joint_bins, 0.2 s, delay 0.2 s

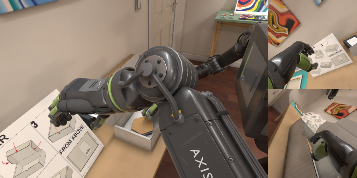R joints 20 41 -51 122 29 -28 -4, 417 -13 53, 48 35 -80, 32 79 53, 41, tips 15 19 124, 23 75 126, 6 74 125, -10 40 66, -21 40 59. L joints 81 79 -49 125 65 -74 45, 470 327 353, 38 0 -93, -93 1 -38, 40, tips 15 -19 124, 21 -74 125, 4 -75 126, -12 -75 122, -28 -77 109. Torso joints 452. Base. Camera 273 529 614, 29 -75 -60, -94 -33 -5

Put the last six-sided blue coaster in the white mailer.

133 131 132 138 132 118 132 107 128 128 128 128 128 128 128 128 128 128 128 128 128 128 128 128 128 128 128 128 128 128 108 128 128 128 128 128 128 128 128 128 128 128 128 128 128 128 128 128 128 128
